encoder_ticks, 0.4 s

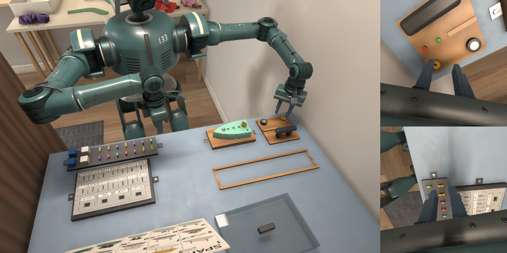R joints 97 25 -86 114 -81 94 -1, 359 -42 152, -1 -1 -100, 100 0 -1, 23. L joints 83 85 -86 97 90 -87 -39, 391 492 71, -1 -1 -100, -77 -64 1, 34. Torso joints 377. Base. Camera 893 -123 743, -63 24 -74, 35 94 0
3149,2327,1068,3340,1123,3117,2042,23,2989,3017,1065,3152,3067,1060,1608,34,377,0,0,2048

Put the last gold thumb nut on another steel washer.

3149,2327,1068,3339,1123,3117,2042,23,2976,3023,1068,3101,3072,1072,1690,34,377,0,0,2048
